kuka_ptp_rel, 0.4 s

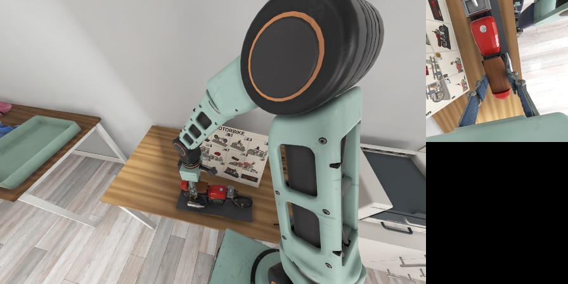R joints -44 28 19 123 -17 32 152, 229 344 188, 0 0 -100, -97 -23 0, 50. Torso joints 451. Base. Camera -8 165 804, 60 25 -76, 38 -92 0

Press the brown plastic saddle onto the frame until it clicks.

PTP_REL {A1 0.18, A2 0.11, A3 -0.26, A4 0.63, A5 -0.20, A6 -0.76, A7 -0.15}
GRIP(40.5)
